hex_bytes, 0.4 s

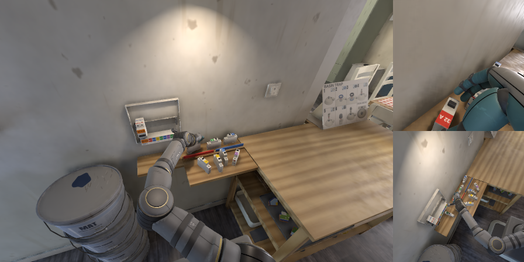R -14 601 658, -18 89 42, 83 -10 55, 55, tips 13 6 105, 18 74 106, 4 73 105. Base. Head -17 38. Camera 1527, 0 62 78, 100 0 0

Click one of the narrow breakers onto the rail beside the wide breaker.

80380983480080080061E8028028017FD7DF8007F37ED801800800800800800
